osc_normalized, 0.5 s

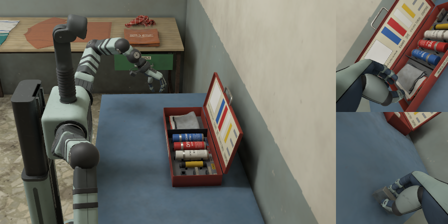R 300 -553 29, 0 1 -100, 80 59 0, 7, tips 13 27 104, 17 47 105, 3 47 105, -11 47 101. L 425 297 225, 9 -2 -100, -98 17 -9, 23, tips 13 -21 104, 18 -57 105, 3 -57 105, -11 -57 103. Base. Camera 317 -1406 1132, 8 85 -52, 100 -8 3

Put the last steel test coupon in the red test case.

[0.014, 0.020, 0.123, 0.000, 0.000, 0.000, 1.00, -0.007, -0.005, 0.004, 0.000, 0.000, 0.000, 0.000, 0.000, 0.000, 0.000, 0.000, 0.000, 0.000, -0.003, 0.001, 0.000, 0.000, 0.000, 0.43, 0.000, 0.000, 0.000, 0.000, 0.000, 0.000, 0.000, 0.000, 0.000, 0.000, 0.000, 0.000, 0.000, 0.000, 0.000]
